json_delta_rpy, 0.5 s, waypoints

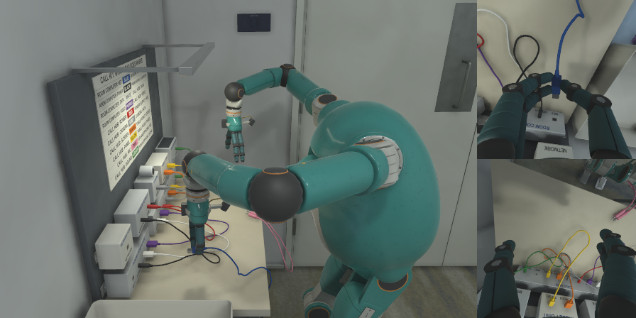R 385 -316 173, 3 1 -100, -35 94 0, 126, tips 0 -75 146, 12 74 147, -12 73 147. L 463 210 107, 4 1 -100, -22 98 0, 8, tips 0 13 144, 12 -13 146, -12 -13 147. Base. Camera 339 1010 682, 2 -93 -38, -100 -2 -1

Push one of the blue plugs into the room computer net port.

{"right": {"position": {"x": -0.2, "y": 0.2, "z": -0.1}, "thumb": {"thumb_x": 0.0, "thumb_y": 0.5, "thumb_z": 0.1}, "index": {"index_x": 0.0, "index_y": -0.9, "index_z": 0.4}, "middle": {"middle_x": 0.0, "middle_y": 0.4, "middle_z": -0.1}}, "left": {"position": {"x": 0.0, "y": 0.0, "z": 0.1}, "grip": 0.00, "thumb": {"thumb_x": 0.0, "thumb_y": -32.0, "thumb_z": -21.0}, "index": {"index_x": 0.0, "index_y": 26.9, "index_z": -13.8}, "middle": {"middle_x": 0.0, "middle_y": 27.0, "middle_z": -14.7}}}
